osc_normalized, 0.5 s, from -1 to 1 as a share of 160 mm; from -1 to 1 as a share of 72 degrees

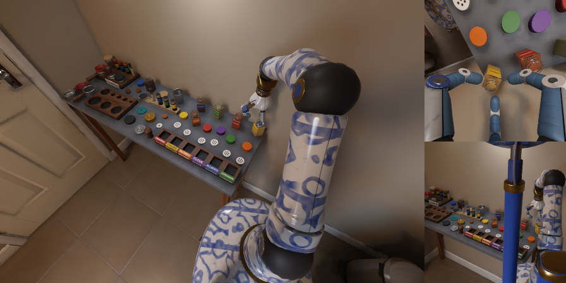R 572 24 944, 2 0 -100, 97 26 2, 48, tips 0 -32 133, 28 16 132, -28 16 132. Base. Camera 13 160 1519, 58 7 -81, 11 -99 0

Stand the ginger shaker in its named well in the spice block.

[0.094, -0.159, -0.050, 0.009, -0.010, -0.522, 0.32, 0.000, 0.000, 0.000, 0.000, 0.000, 0.000, 0.000, 0.000, 0.000, 0.000, 0.000, 0.000]
